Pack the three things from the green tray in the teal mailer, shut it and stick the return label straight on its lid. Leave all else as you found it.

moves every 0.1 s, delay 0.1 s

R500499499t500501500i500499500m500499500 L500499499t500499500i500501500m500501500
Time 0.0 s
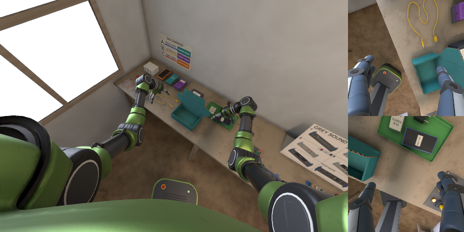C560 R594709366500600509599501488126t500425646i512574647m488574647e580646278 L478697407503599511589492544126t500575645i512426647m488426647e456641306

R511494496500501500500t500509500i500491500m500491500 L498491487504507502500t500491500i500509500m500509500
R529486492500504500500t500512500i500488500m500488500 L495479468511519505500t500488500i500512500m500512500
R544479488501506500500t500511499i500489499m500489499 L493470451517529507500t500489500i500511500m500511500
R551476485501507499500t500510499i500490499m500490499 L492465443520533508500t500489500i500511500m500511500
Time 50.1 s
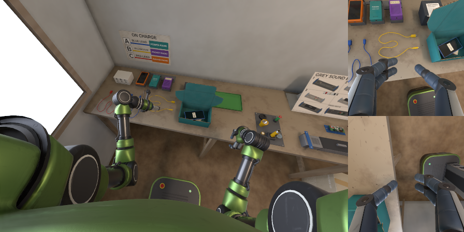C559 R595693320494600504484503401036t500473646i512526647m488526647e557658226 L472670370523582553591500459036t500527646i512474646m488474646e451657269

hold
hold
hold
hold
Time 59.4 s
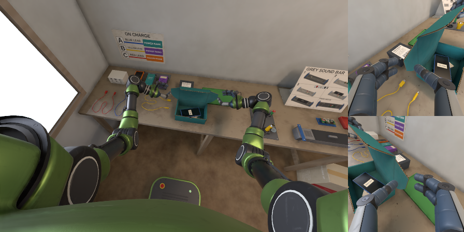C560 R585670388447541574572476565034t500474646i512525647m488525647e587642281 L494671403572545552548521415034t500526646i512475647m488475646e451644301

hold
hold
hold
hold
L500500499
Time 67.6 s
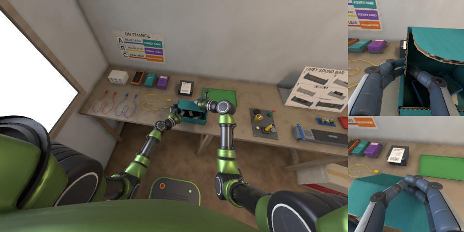C559 R547671381493564576600499510000t500498644i512505645m488504646e564656256 L513692382519524595598505479005t500511643i512488644m488489646e455658253

R499513498t500514492i500490495m500487494 L493491471497504500500m500499500
Rt500507497i500496498m500492497 L488488465496507501500t500500502i500498503m500502501
Rt500500501i500501500m500499499 L475483467493510501500i500499503m500503501
Rt500498501i500503501m500500499 L464477473489513502500t500499502i500500502
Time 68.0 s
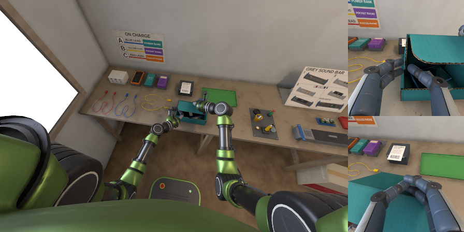C559 R546674381493564577600499510000t500498644i512504645m488503646e564656255 L510689373524528593596504473007t500512644i512487645m488489646e452658246

Rt500499500m500500499 L466467482488515503500t500496500i500504500m500505500
L477458489488515503500t500495500i500505500m500505500
Rm500499500 L498453496490514503500t500495500i500505500m500505500
L518454500492511502500i500505500m500503500
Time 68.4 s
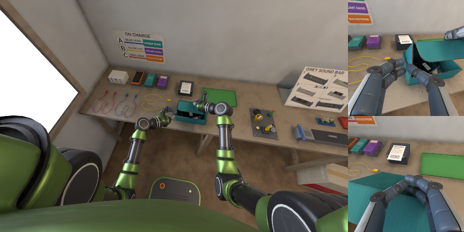C559 R547674381493564577600499510000t500497644i512506646m488504646e564656255 L501675366541542581589501455000t500507645i512491647m488494647e453658243

Ri500499500 L539464502495508501500t500498500i500505500
L554475502t500494497i500504498m500505498
L563485502499502500500t500485492i500510495m500512494
L563490501t500479487i500516491m500518490
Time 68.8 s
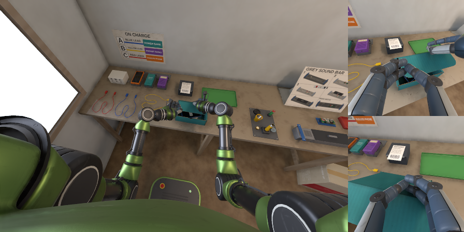C559 R547674381493564577600499510000t500496644i512506646m488504646e564656255 L514666367545547576586500449000t500505645i512495646m488496647e454658250

L549499500t500484491i500512494m500514493
L531507498t500492496i500506497m500508496
L514509498t500499500i500500501m500502499
Lt500502501i500498501m500500501
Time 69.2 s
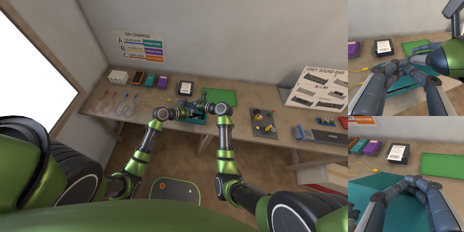C559 R546674381493564577600499510000t500496644i512506646m488504646e564656255 L530666367545547576586500449000t500502643i512496645m488497646e456658256

Lm500501500
Li500499500m500501500
Lm500501499
hold
hold
hold
R500499498 Li500501500
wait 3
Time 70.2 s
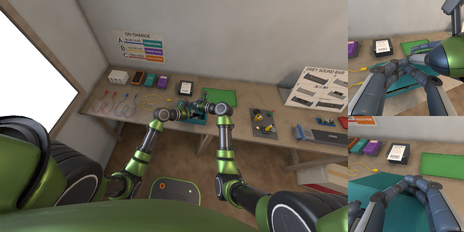C559 R547674380493564577600499510000t500496644i512506646m488504646e564656255 L531667367546547576586500448000t500504644i512495646m488496646e456658256

hold
R501499496500501500500 L500507497500501500500
R502499494 L501515495500502500500
R502500492500502500500 L500520495502502499500
R501501493 L500520495504502498500
R500501494 L500519496506501496500
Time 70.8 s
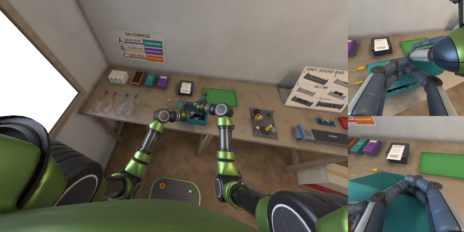C559 R547674379494564577600499509000t500496644i512506646m488504646e564656253 L531671366547546575585500447000t500504644i512495646m488496646e455658255

R499502495499501500500 L500518497508501495500
R499502495 L500518499510500494500
R499503495498500500500 L499519500511500493500
R499504495497500500500 L499520501512500492500
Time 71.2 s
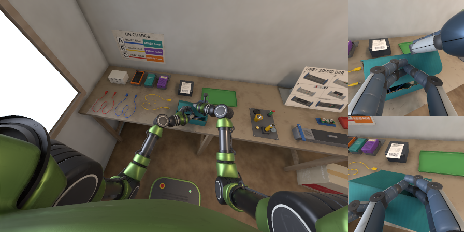C559 R547675377495565576600500507000t500496644i512506646m488504646e564657252 L531678366551534579584500446000t500504644i512495646m488496646e454658252

R499505494496500500500 L499520501512500492500
R499506494496500500500 L500520502511500493500
R499507493496500500500 L500520502510500494500t500500499
R499505495 L500513502m500499500
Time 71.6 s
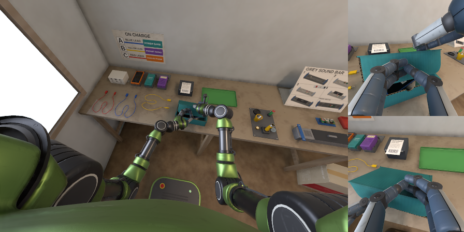C559 R547677376495568573600500507000t500496644i512506646m488504646e564657252 L531685366553518583584500446000t500504644i512495646m488497646e454658252

R499503496 L500506501503499498500
hold
L500500500
hold
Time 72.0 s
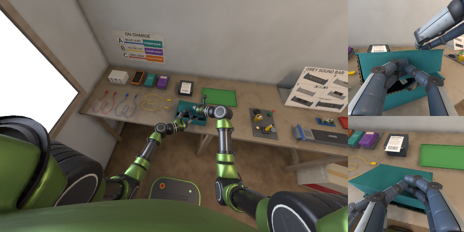C559 R547678375495569572600500507000t500496644i512506646m488504646e564657251 L531687367553514584584500446000t500505644i512495646m488498645e454658252

L500500500m500498501
R499503495499501500500 L500504499502501499500t500500501
R499505492499502500500 L500509498503502498500t500501500
R499507490499502500500 L500511497504503498500t500500499
R499508490499502500500 L499510497503502498500t500500499
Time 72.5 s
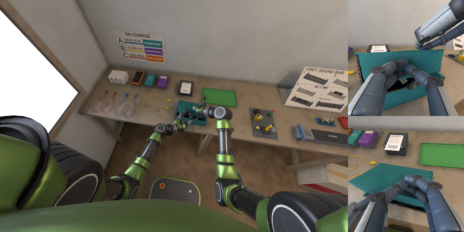C559 R546680373496570571600500506000t500496644i512506646m488504646e564657249 L531690366554511583584500445000t500505644i512496646m488497645e454658253

R499508491 L500509497
R499508492 L500507497501501499500
R499509492 L500506497
R499510493 L500504497
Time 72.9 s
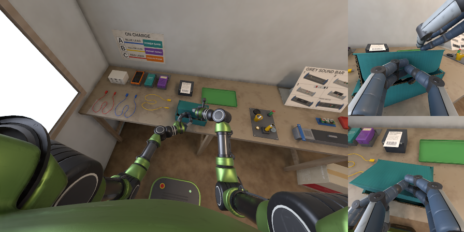C559 R546682371497570571600500505000t500496644i512506646m488505647e563658246 L531693365556509582583500444000t500506643i512497645m488497645e455658253

R499510493 L500503497
R499510494 L500502495
R499509495 L498500487t500499500
R499508495 L494497478499499501500
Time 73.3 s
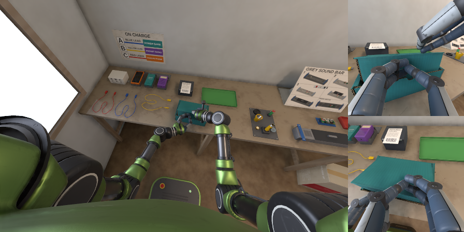C559 R546685369497570571600500505000t500496644i512506646m488504646e563658245 L531695364556508582583500444000t500506643i512497645m488497645e454658253

R499509495 L483491472495497503500t500504501i500496500m500495501
R499513494 L472485474491495506500t500512502i500490501m500488502
R499516494 L465481485488494511500t500516502i500486501m500484501
R499517494 L466482500489494517500
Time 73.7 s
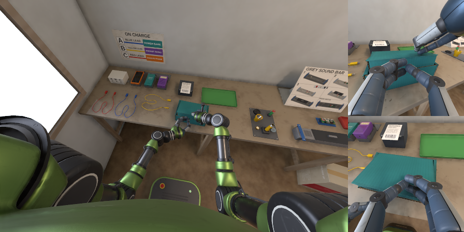C559 R545690368497570571600500505000t500496644i512506646m488504646e563658242 L524692355552517583585500447005t500512645i512490646m488489647e449657239

R500516496 L476486524494499525500
R500514498 L487492544500504531500t500502500
R500512499 L496496558504507536500m500499500
R500510499 L503499560506508538500
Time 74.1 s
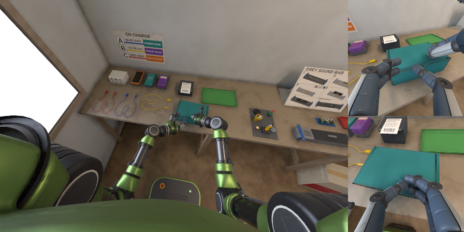C559 R545695367497571571600500505000t500496644i512506646m488504646e563658242 L516688364544537582581523446024t500521645i512481647m488480647e453658249

R500506499 L508497560507508538500m500501500
L512495558508509538500t500499500
L514494557508509537500
L516493557509508536500
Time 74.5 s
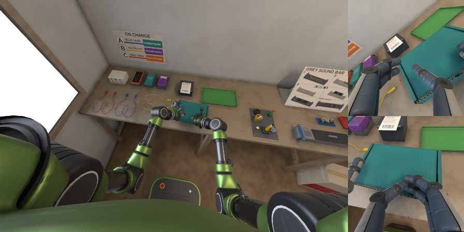C559 R545697366497570571600500505000t500496644i512506646m488504646e563658241 L519688385533547582555560442023t500521645i512481647m488480647e462656272

L516493557509508535500
L515494557510508535500
Rt500500499 L514500557511509534500
L512505553511509533500
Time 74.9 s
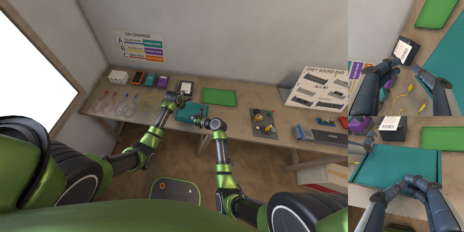C559 R545697366497570571600500505000t500496644i512506646m488504646e563658241 L523686406521549585518583447022t500520645i512481647m488481647e473647292

L508505536508506523500
hold
hold
hold
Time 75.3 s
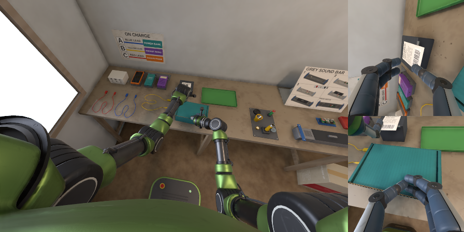C559 R545697366497570571600500505000t500496644i512505646m488503646e563658240 L526688418515546587493589454022t500520645i512481647m488481647e479641300

hold
hold
hold
R499502496
R499503493
